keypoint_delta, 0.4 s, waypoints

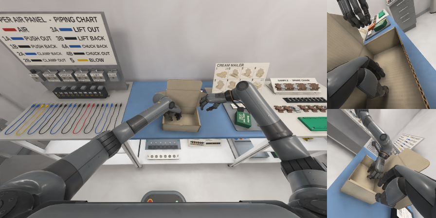R 265 510 456, -19 97 14, -94 -22 24, 19, tips 17 30 123, 25 66 125, 6 65 125, -14 66 121. L 81 636 470, -2 100 -4, -94 -3 -33, 27, tips 17 -25 124, 25 -68 125, 6 -69 125, -15 -69 121. Base. Head 0 49. Camera 1516, 0 75 66, 100 0 0

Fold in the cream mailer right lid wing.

R590527524458495503462477521t500498500i500500500m500500500r500500500 L499515501491497491500501495t500500500i500500500m500489504r500500500 B500500500 E500500
